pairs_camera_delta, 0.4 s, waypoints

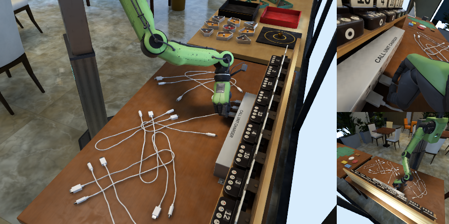R 242 11 1084, 26 79 55, -40 61 -69, 1, tips 17 35 107, 18 58 108, 7 44 74, -10 40 66. Base. Camera 1536, 1 -76 -65

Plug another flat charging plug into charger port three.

position x=+10 y=+0 z=-3 rotation rx=+0.5 ry=+0.0 rz=+0.1 grip=-1 thumb thumb_x=+2 thumb_y=+7 thumb_z=-4 index index_x=+2 index_y=-8 index_z=-4 middle middle_x=+0 middle_y=+0 middle_z=-4 ring ring_x=+0 ring_y=+0 ring_z=-4 | base forward=+0 left=+0 turn_left=+0.0
